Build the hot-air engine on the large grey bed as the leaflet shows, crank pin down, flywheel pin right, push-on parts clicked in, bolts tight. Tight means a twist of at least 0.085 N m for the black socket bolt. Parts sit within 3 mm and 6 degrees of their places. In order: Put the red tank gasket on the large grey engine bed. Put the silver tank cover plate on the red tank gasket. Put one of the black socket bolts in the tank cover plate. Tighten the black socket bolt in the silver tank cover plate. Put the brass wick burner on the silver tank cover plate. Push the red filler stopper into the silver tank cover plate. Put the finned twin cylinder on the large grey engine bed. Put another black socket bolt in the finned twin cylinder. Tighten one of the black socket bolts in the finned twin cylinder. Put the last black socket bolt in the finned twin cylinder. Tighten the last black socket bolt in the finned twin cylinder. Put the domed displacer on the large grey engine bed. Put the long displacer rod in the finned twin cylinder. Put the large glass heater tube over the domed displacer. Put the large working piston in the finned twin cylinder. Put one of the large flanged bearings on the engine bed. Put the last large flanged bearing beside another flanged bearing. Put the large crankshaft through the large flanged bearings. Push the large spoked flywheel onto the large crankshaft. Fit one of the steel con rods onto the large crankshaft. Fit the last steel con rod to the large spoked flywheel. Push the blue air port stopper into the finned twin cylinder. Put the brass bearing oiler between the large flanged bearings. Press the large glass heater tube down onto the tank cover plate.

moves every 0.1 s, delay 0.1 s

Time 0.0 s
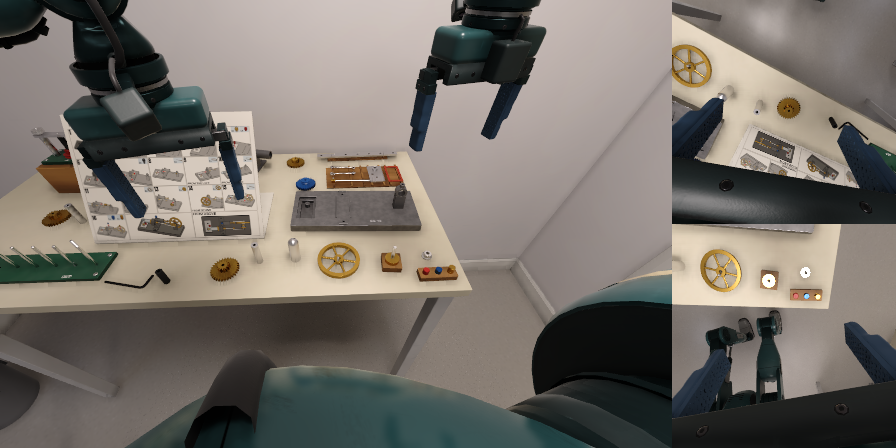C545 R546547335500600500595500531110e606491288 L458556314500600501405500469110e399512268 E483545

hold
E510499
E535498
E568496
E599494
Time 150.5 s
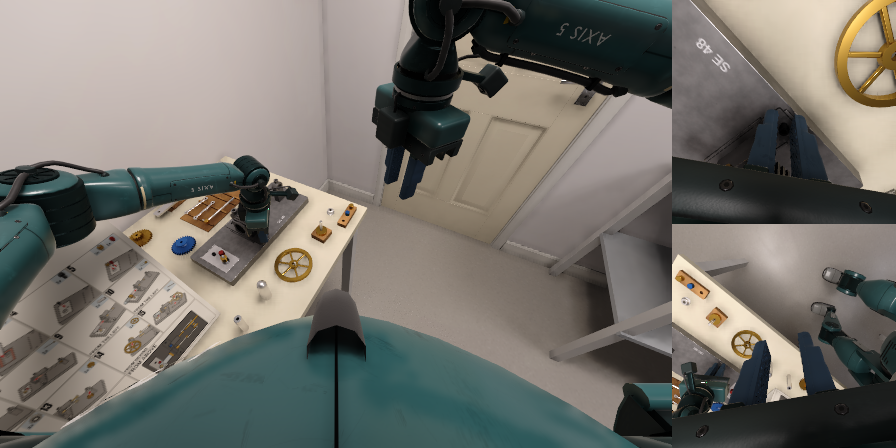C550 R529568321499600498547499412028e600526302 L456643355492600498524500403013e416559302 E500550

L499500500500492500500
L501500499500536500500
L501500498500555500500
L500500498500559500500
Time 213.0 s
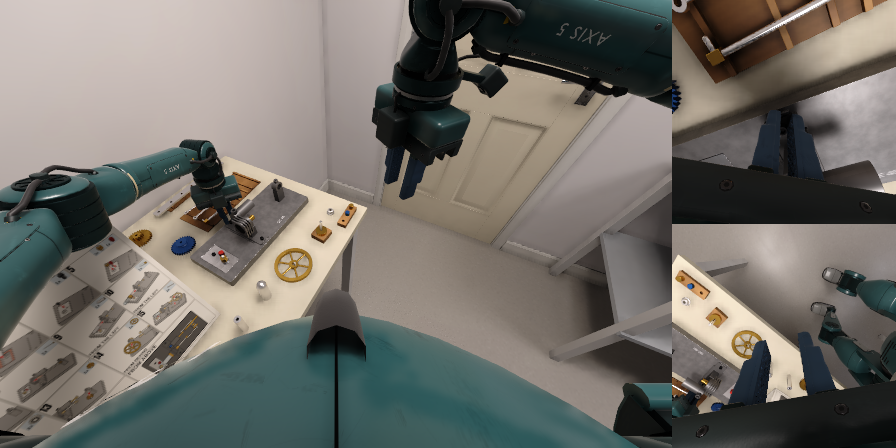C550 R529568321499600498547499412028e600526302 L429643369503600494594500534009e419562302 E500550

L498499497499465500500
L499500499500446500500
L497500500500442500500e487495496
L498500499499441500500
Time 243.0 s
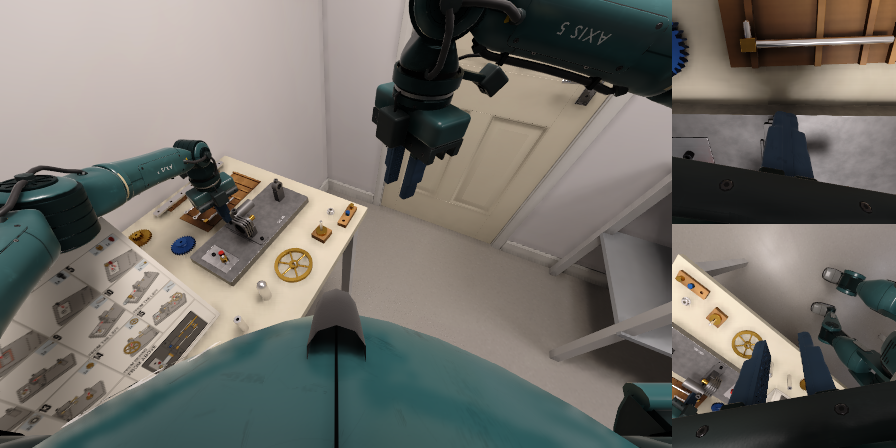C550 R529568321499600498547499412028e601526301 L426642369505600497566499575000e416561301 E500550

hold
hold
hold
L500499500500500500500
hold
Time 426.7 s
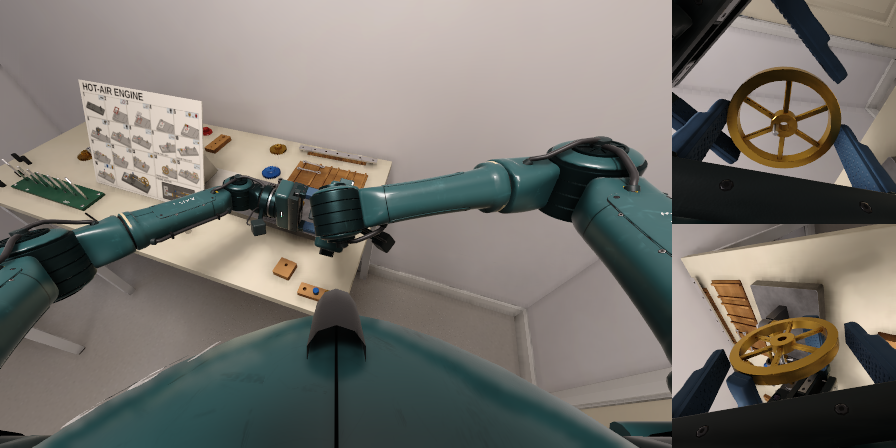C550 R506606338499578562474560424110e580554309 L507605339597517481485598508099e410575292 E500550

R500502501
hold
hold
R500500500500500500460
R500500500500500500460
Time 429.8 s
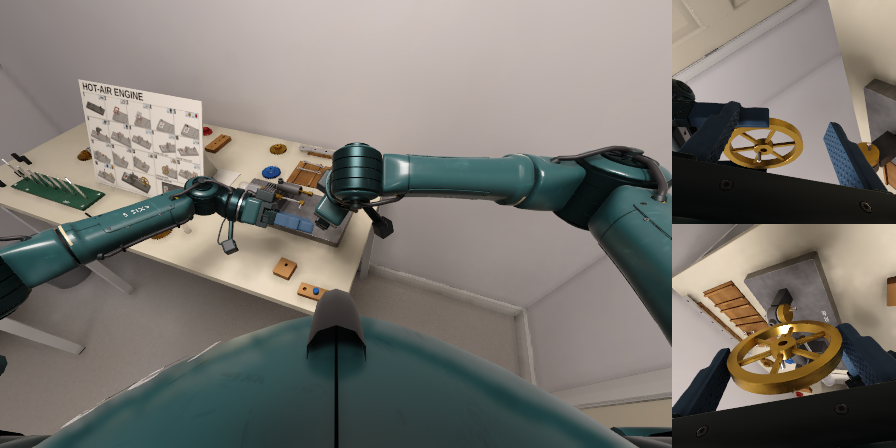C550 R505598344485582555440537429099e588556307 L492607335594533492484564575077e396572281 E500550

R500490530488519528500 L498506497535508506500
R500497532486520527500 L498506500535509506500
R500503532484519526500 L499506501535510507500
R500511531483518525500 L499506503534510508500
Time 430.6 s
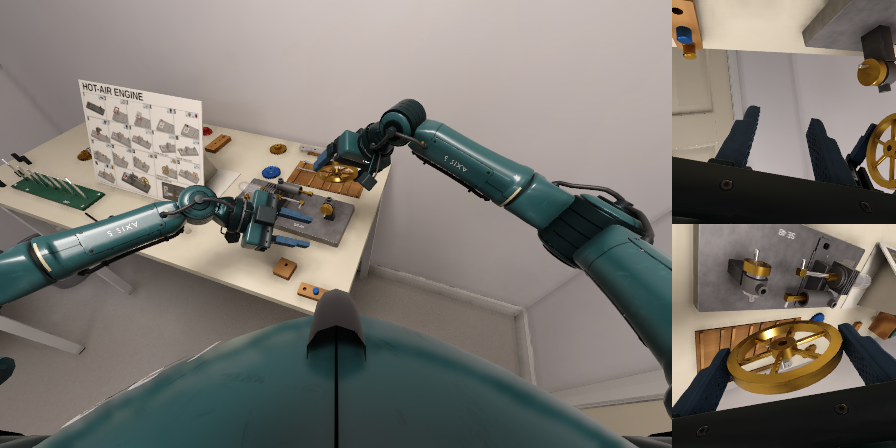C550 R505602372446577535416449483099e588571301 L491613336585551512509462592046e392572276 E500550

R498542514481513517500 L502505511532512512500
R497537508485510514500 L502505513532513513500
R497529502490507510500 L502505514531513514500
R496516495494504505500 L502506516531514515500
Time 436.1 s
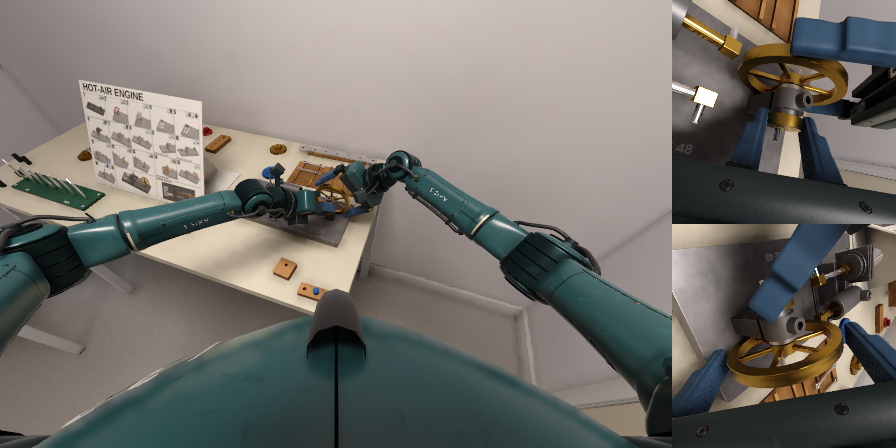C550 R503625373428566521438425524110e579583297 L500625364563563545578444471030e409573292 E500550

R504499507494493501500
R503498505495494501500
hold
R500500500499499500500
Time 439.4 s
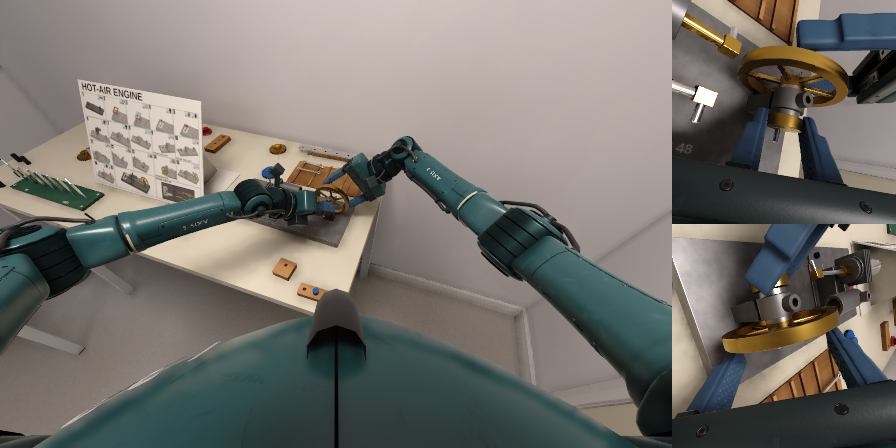C550 R504624376424565506438425524077e571577302 L499625363563563545578444471030e408573291 E500550

hold
hold
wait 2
R499499499
hold
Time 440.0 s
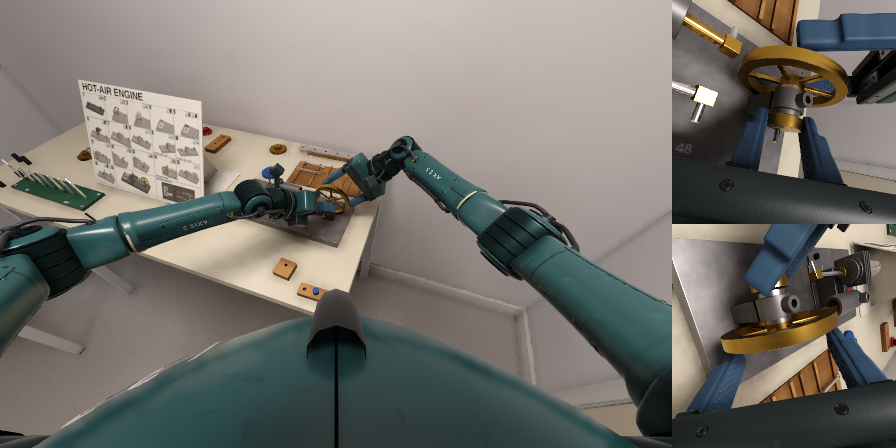C550 R504624376424565506438425524077e571577302 L499625363563563545577443471030e408574291 E500550

hold
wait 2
L498499498497500501500
L499499499494500502500e502491507
L499499500493500502500
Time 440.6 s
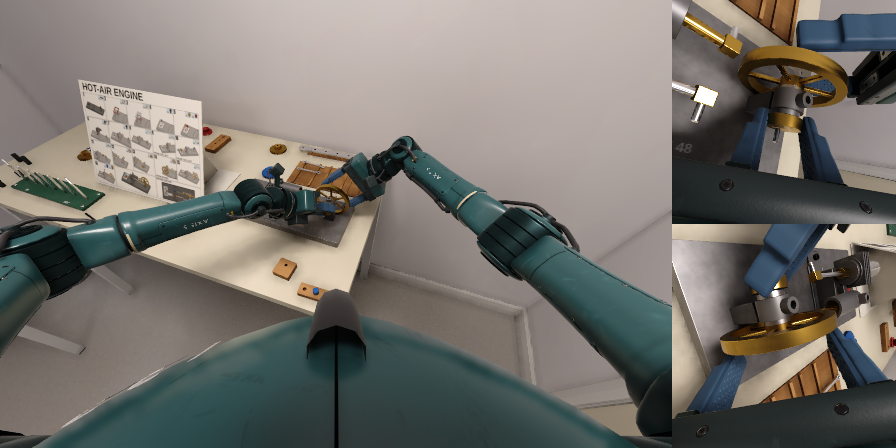C550 R504624376424565506438425524077e571577303 L499624363563564544578443473030e409573292 E500550

L500499500494500501513
hold
L499500500499500501500
hold
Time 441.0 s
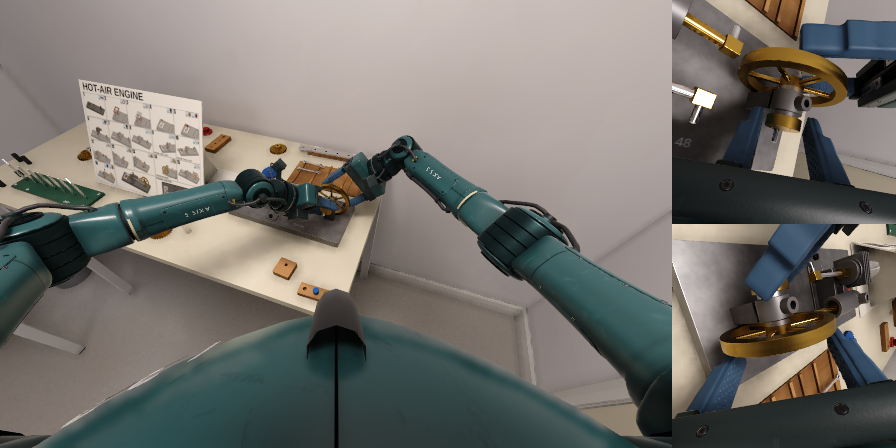C550 R504624376424565507438425524077e571577303 L500624364562568539578442477043e410570294 E500550

hold
hold
R508493500 L495493497
R517486501 L489487493
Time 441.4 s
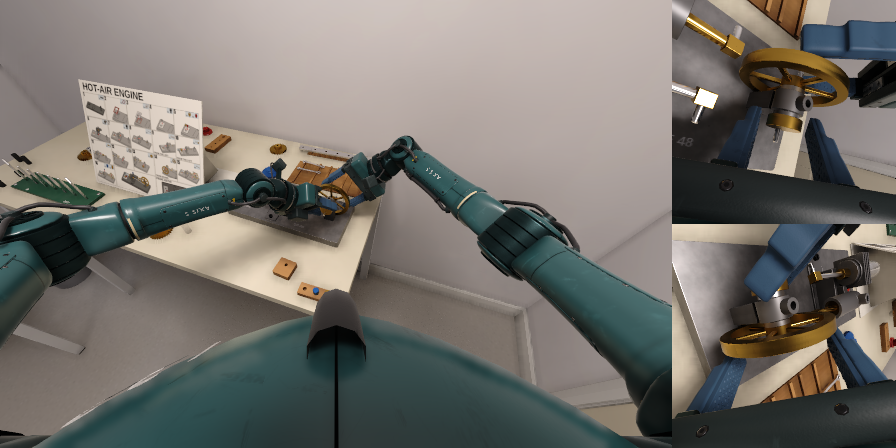C550 R504624376424565506438425524077e571577303 L499624363561569539579443477043e410570294 E500550

R523481501 L485482490
R523480500 L483481488
R519479496502497498500 L480480484
R511479488504493496500 L477479479
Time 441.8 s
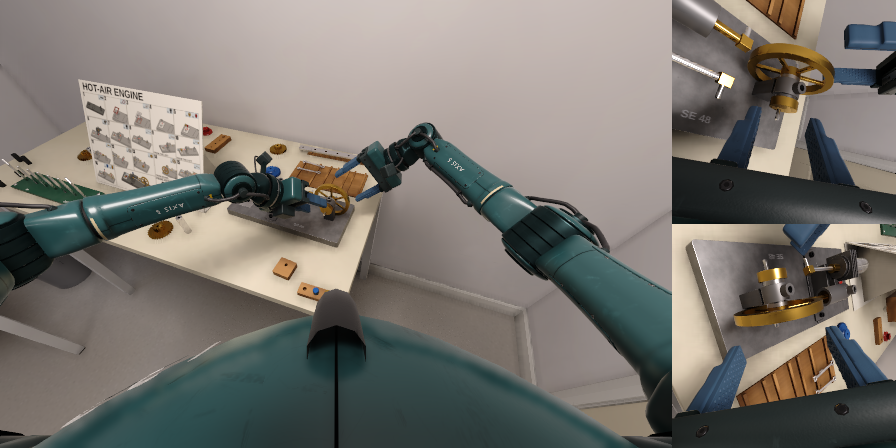C550 R514615376425566506437426523077e579575302 L492616359561569539579443477043e402566291 E500550

R499482472506488493500 L473475474
R489487457507484490460 L471473471
R486494451507482490460 L473475472
R486499454507482491460 L476478475
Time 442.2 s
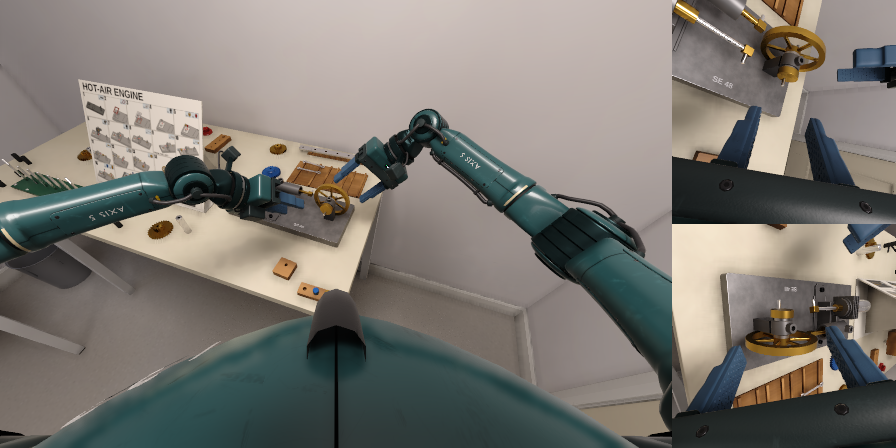C550 R512608361433574499426433502077e589574300 L480605347561569539579443477043e389560281 E500550

R490502466505485493500 L482483481
R495502480503489495500 L487489487
R498501492501494498460 L494495494e494492493
R499500498500498500460
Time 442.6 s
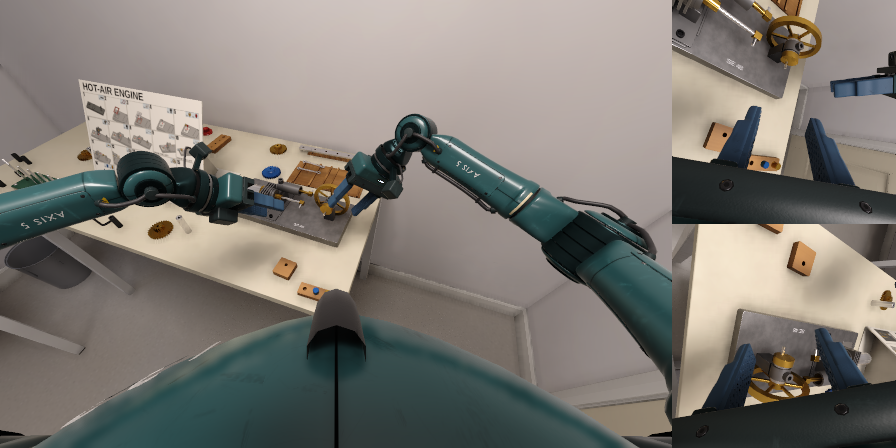C550 R509608348441580492421441482054e592574299 L473598340561569539579443477043e382554271 E500550

R500500500500499500467
L500500500
hold
hold
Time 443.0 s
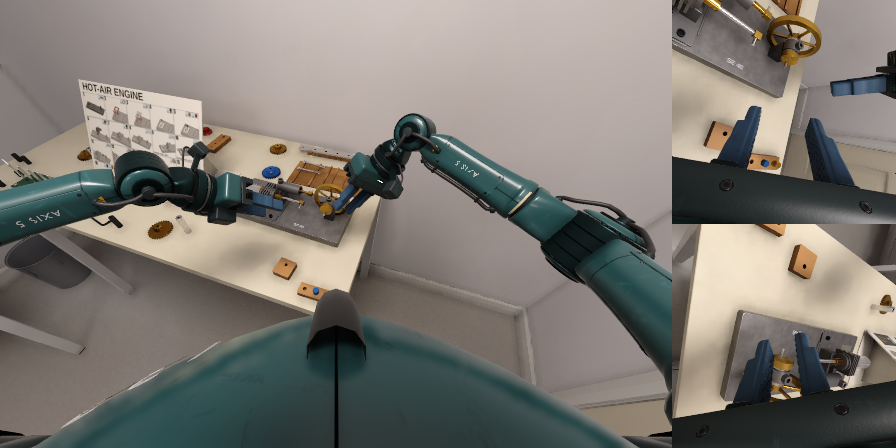C550 R509608348441580492422441481018e591574299 L473598339561569539579443477043e381553271 E500550

hold
hold
hold
hold
R500501501
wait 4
B500503500
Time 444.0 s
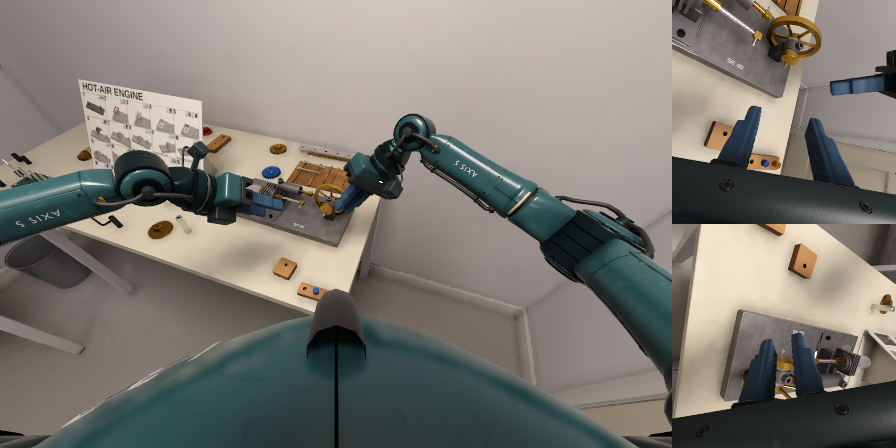C550 R509609349441580491422441481016e591574299 L473598339561569539579443477043e381553270 E500550

B499508500
B498512500
B498516500
B498519500
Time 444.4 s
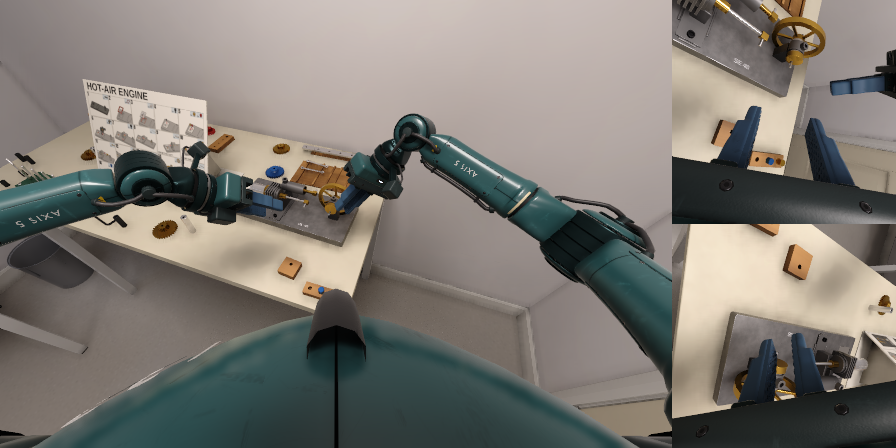C550 R509609349441580491422441481016e592574299 L473598339561569539579443477043e382553271 E500550

B498522500
B497526500
B497529500
B497531500
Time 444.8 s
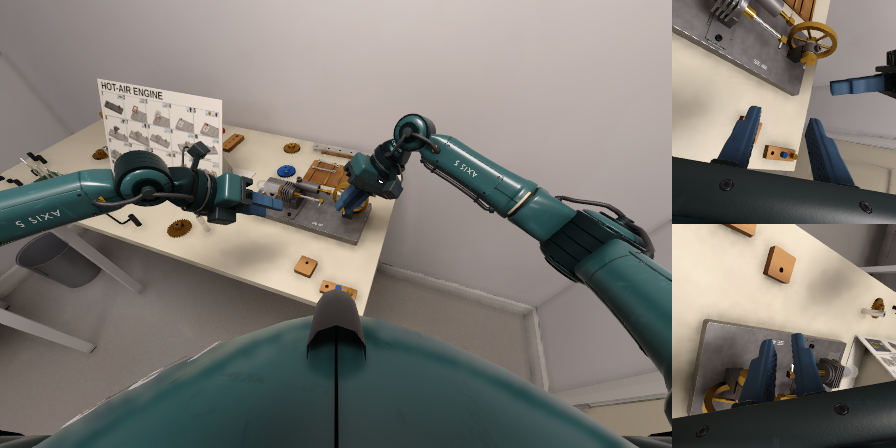C550 R508609348441580491422441481016e593574299 L473598339561569539579443477043e383553271 E500550

B496532500
B496534500
B496536500
B496537500
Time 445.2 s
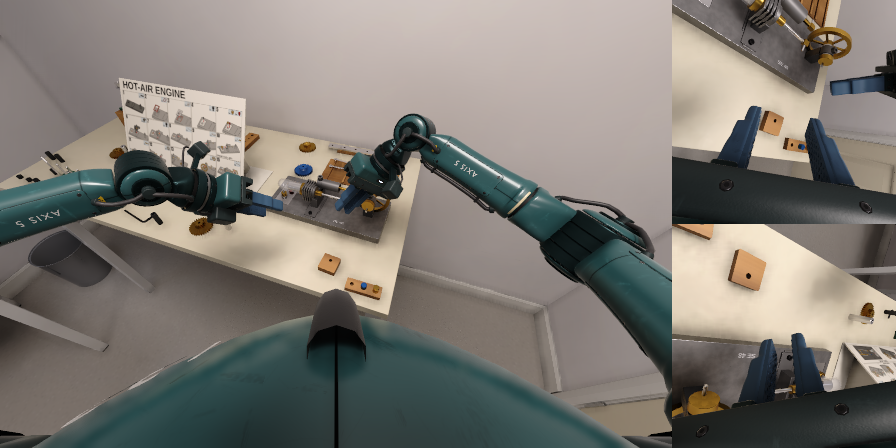C550 R509609349441580492422441481016e593574299 L473598339561569539579443477043e383553271 E500550

B496538500
B496537500
B496537500
B496536500
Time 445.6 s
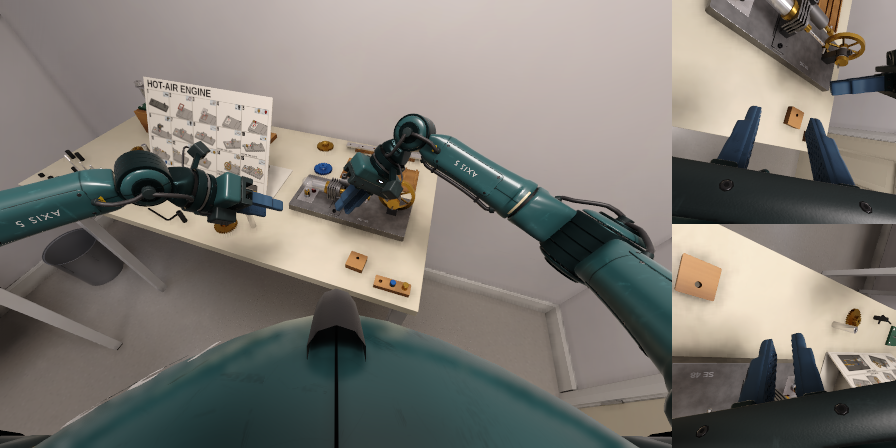C550 R509609349441580491422441481016e593574299 L473598339561569539579443477043e383553271 E500550

B496535500
B496533500
B496531500
B497529500
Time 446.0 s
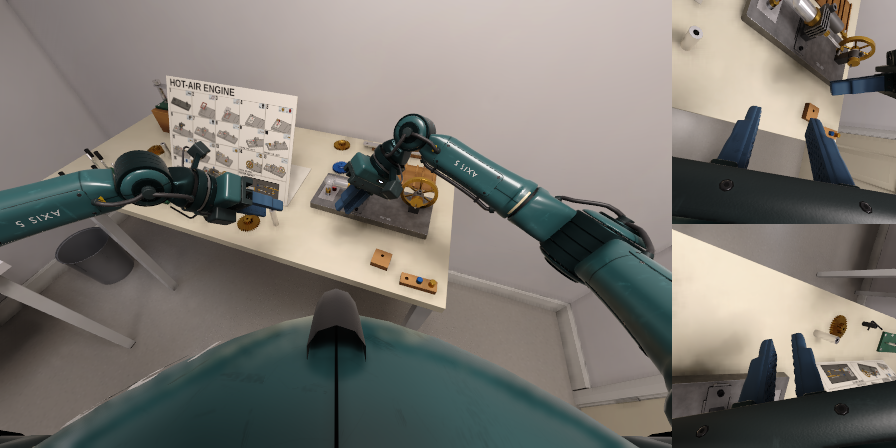C550 R509609349441580491422441481016e593574299 L473598339561569539579443477043e383553271 E500550

B497526500
B497524500
B498520500
B498516500
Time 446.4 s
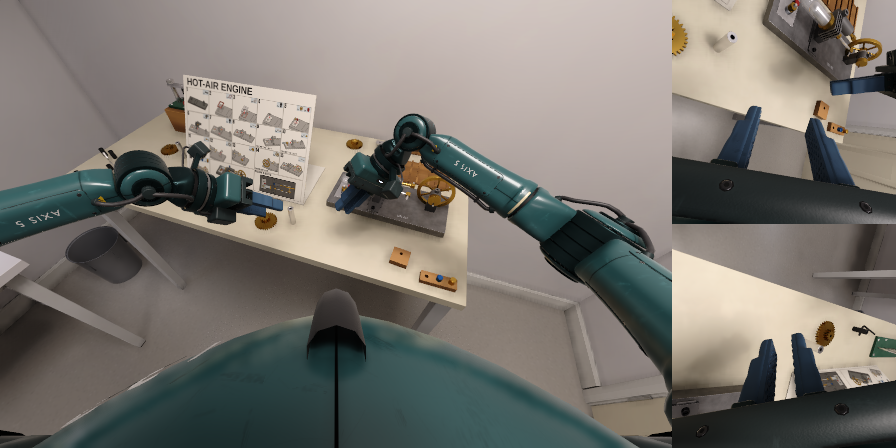C550 R509609349441580492422441481016e592574299 L473598339561569539579443477043e382553271 E500550

B499513500
B499509500
B499505500
B502501500
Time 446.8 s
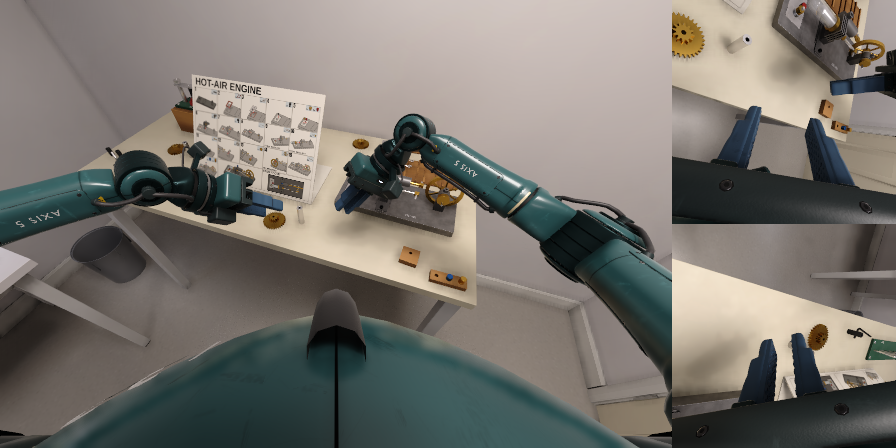C550 R509609348441580491422441481016e592574299 L473598339561569539579443477043e382553271 E500550

B510500500
B523499501
B536499501
B546498501
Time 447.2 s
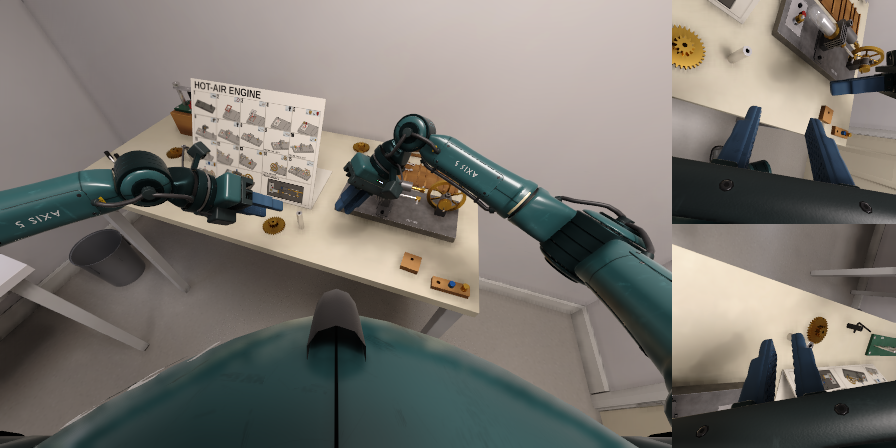C550 R509608349441580492422441481016e591574297 L473597340561569539579443477043e381553269 E500550

B554498501
B559498501
B561498501
B560498501
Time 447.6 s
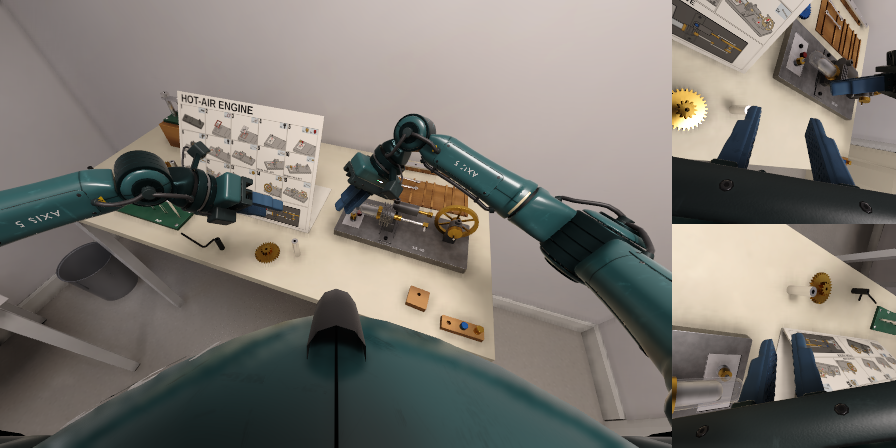C550 R509609349441580492422441481016e591574295 L473598339561569539579443477043e381553267 E500550

B554498501
B546498500
B537499500
B525499501
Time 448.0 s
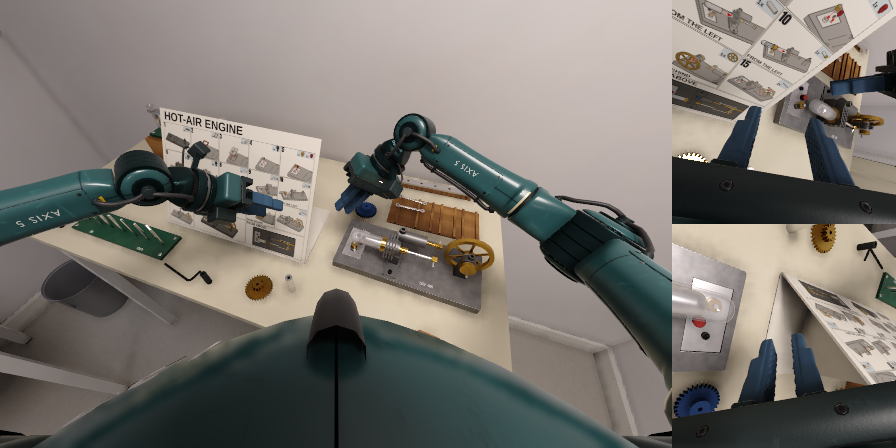C550 R509609348441580491422441482016e591574296 L473598339561569539579443477043e381553268 E500550

B512499501
hold
hold
hold
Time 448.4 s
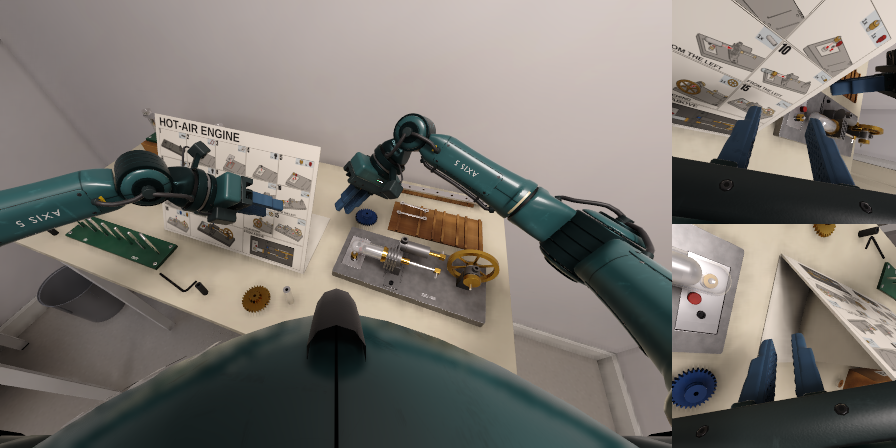C550 R509609349441580491422441481016e591574299 L473598339561569539579443477043e381553271 E500550

hold
hold
hold
R509503504503496497500
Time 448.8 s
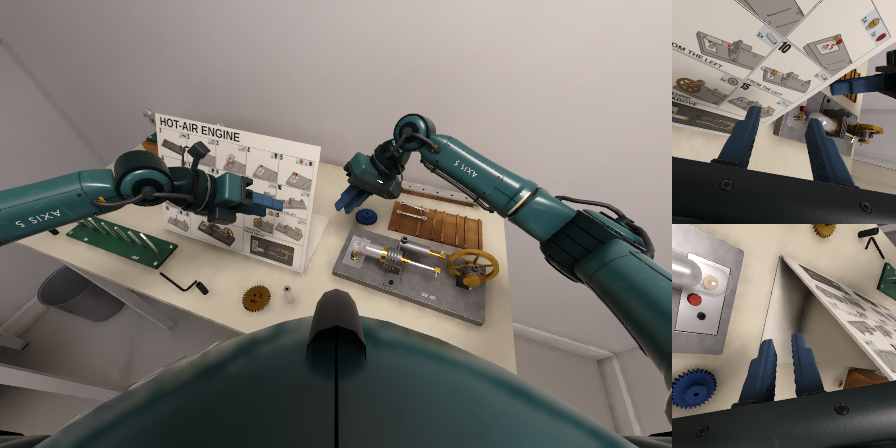C550 R509609349441580491422441481016e591574299 L473598339561569539579443477043e381553270 E500550

R520508510507491494500
R532513516511485491500
R541517520513480488500
R549520523514476485500
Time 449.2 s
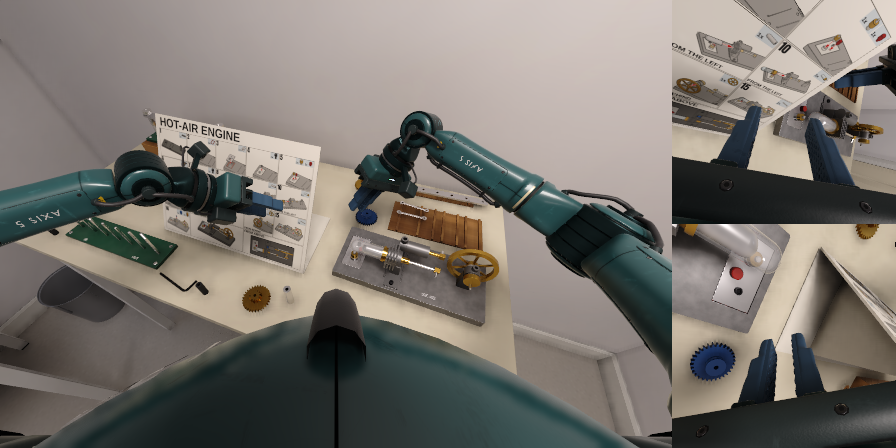C550 R519613354452587493421453461016e592571300 L473598339561569539579443477043e381553270 E500550

R553522526515473484500
R555522527513471483500
R554521526511471483500
R549519523508473484500
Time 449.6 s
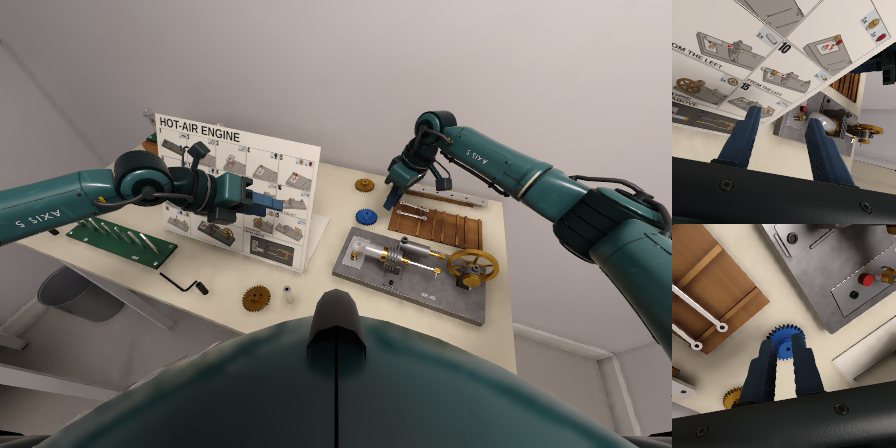C550 R543623365477597497438483424016e593566302 L473598339561569539579443477043e381553270 E500550

R541516519506476486500
R527511512504482490500
R516508505502488493500
R508504501501494496500
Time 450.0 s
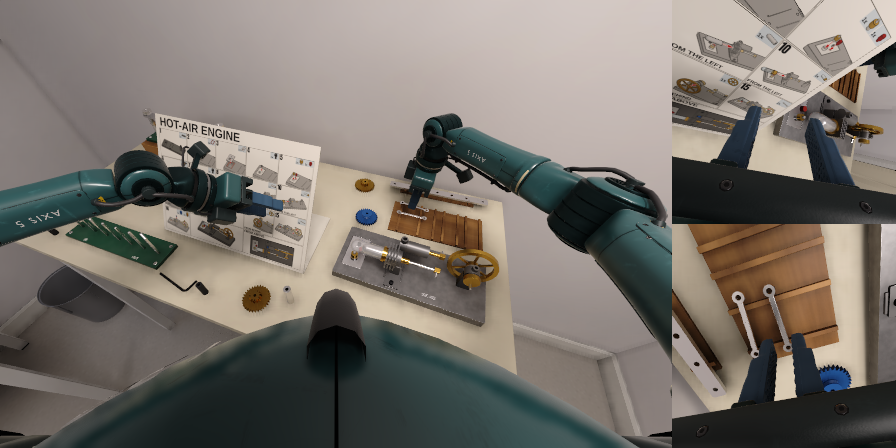C550 R558629372495600500464498407016e590563304 L473598339561569539579443477043e381553270 E500550

hold
hold
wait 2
R499509498501500499500
R498517497501499498500
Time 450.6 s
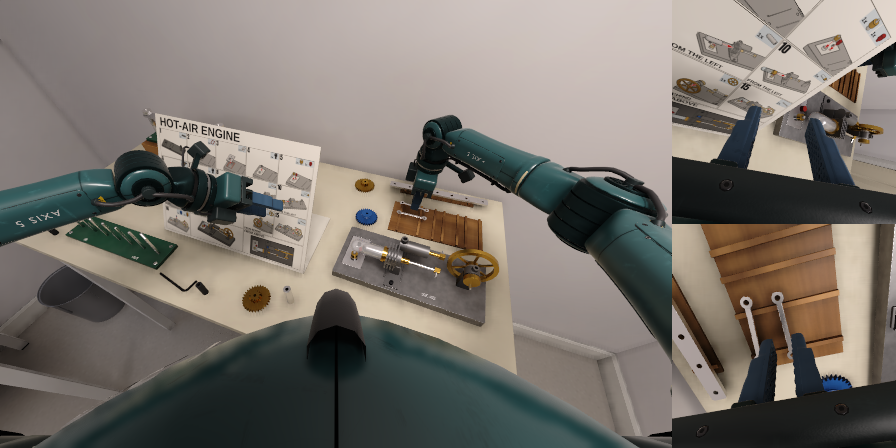C550 R560630372497600501467500406016e590563304 L473598339561569539579443477043e381553270 E500550

R499518497
R499515498
R499514499500500499500
R499513500
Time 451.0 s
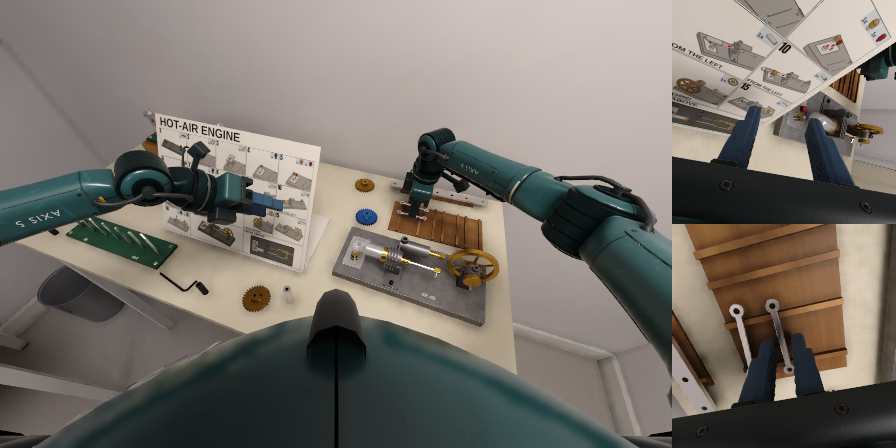C550 R559637371499600501468501405016e589566303 L473598339561569539579443477043e381553270 E500550

R500508500
hold
hold
hold
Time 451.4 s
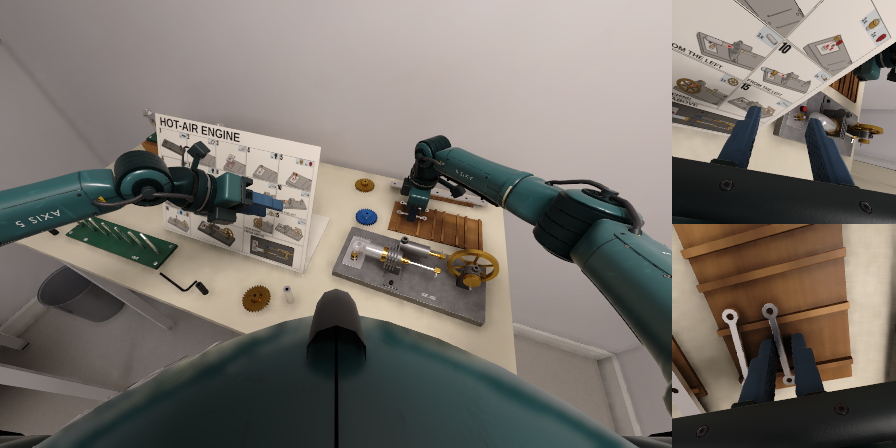C550 R559641371500600501468501405016e587568303 L473598339561569539579443477043e381553270 E500550

R500500500500500500484
hold
hold
hold
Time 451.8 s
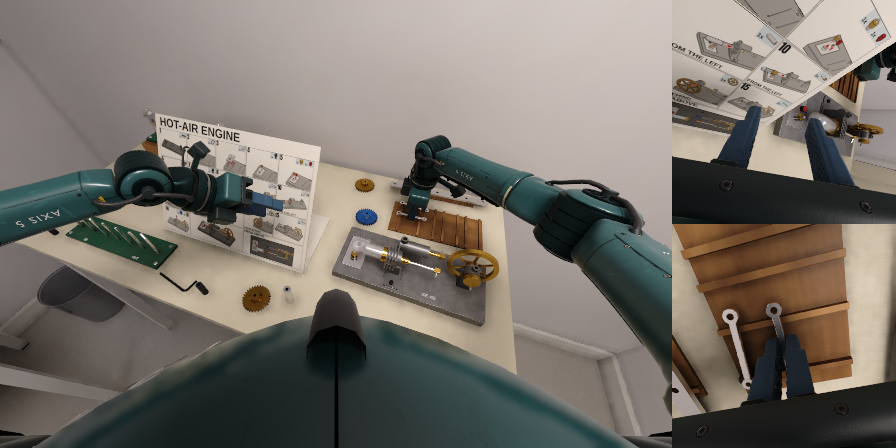C550 R559641371500600501468501405006e587568303 L473598339561569539579443477043e381553270 E500550

hold
hold
R500491500 L501499500504504502540
R499483500500500501500 L503497500509509504540
R497480498499501502500 L505495499514514505540
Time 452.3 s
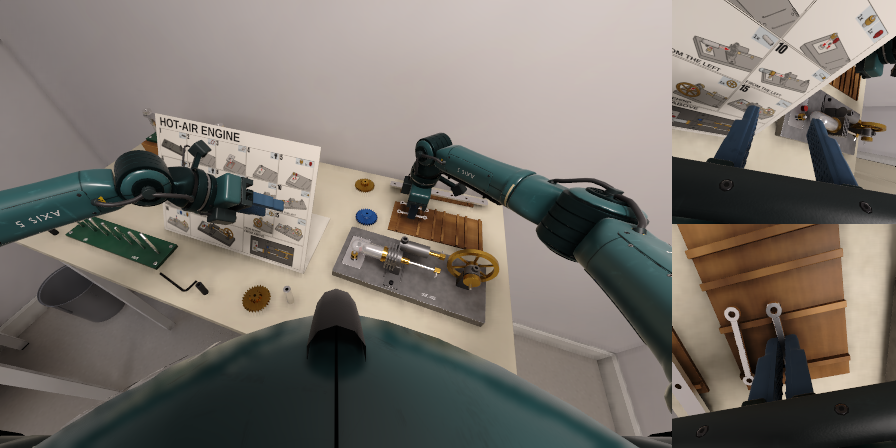C550 R559638371500600502468501405005e588567303 L473597339561569539579446471051e381553270 E500550

R494480493499504504500 L506494499518518507540
R486478485498509509500 L508493499522521509535
R479476477495514515500 L510492499525523511500
R471471470493518519500 L512493499526523511500
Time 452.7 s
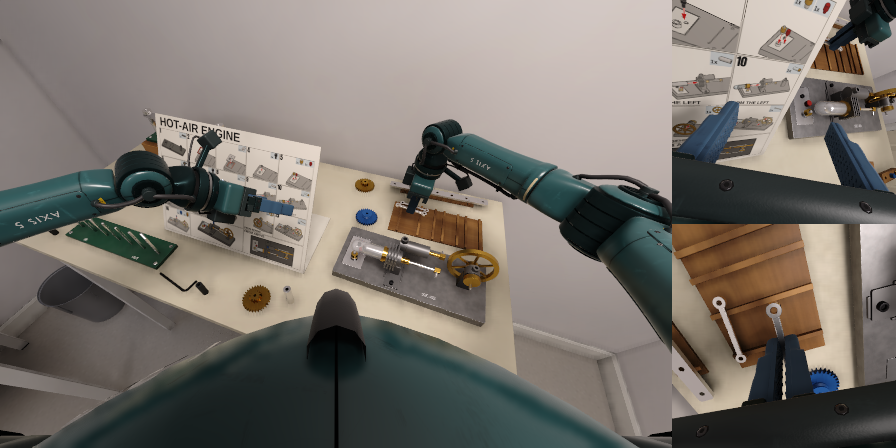C550 R554628366490599499459495409005e594565302 L476595339565565541571470436087e381553271 E500550

R466466464490520522500 L513494499526523511500
R465464462488521523500 L514494498526523511500
R466464463486520523500 L514494498527522511500e503497506
R468466466486518521500 L515496498528522512500
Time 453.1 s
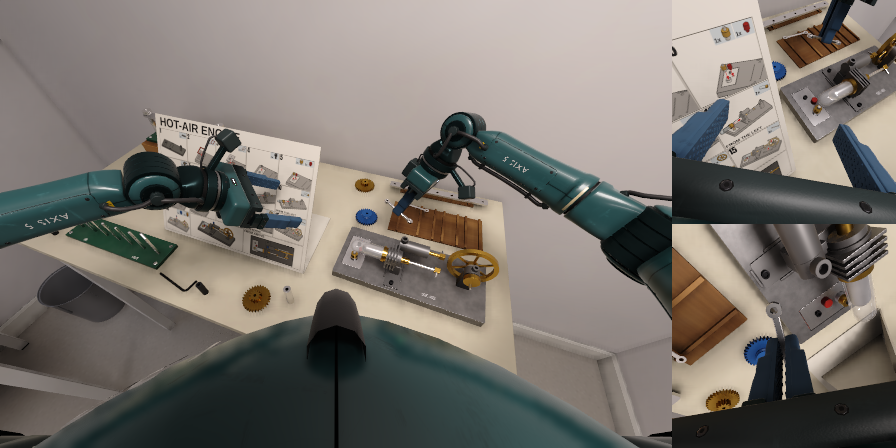C550 R540613350457590493439466428005e605567294 L482592338568560542544512411100e382553273 E500550

R472471471486515517500 L516496498528521512500
R479478478489510513500 L517496498528521512500
R486485486492507509500 L517497498528520512500
R493492493496504505500 L518498498528520512500
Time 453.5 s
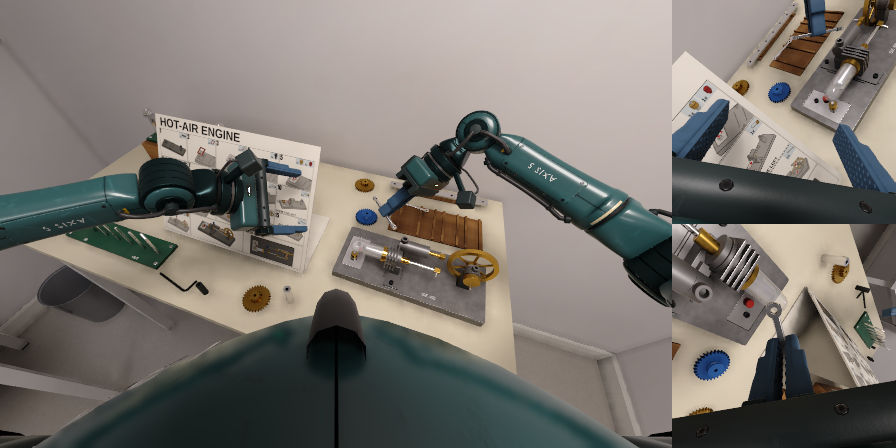C550 R530601339436576489438440449005e611570288 L489590338571554544508556418100e384553276 E500550

R498498498499501502500 L518499498528519512500
R500500500 L518499498529518512500e508499511
L518500497529518512500
L518500497529518513500
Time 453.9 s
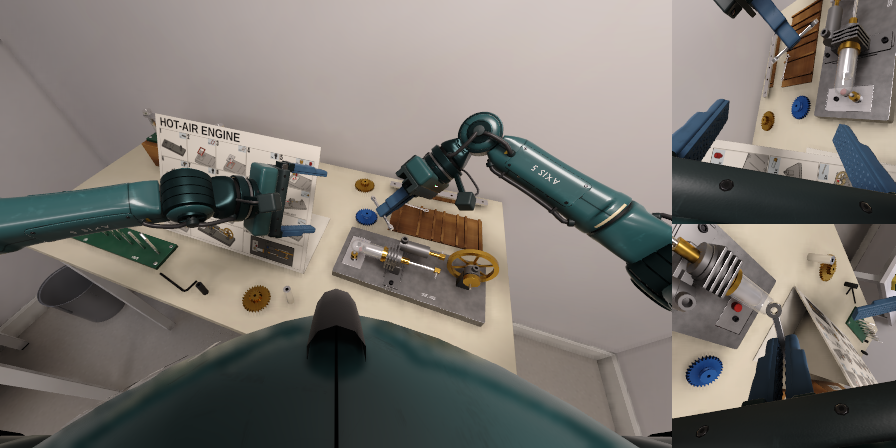C550 R528600338434574489439437452005e612570287 L498589337575548546474584453100e388554281 E500550

L518501498530517513500
L518502498530516512500
L517503497530516512500e510512507
L517504498530516513500e509521503
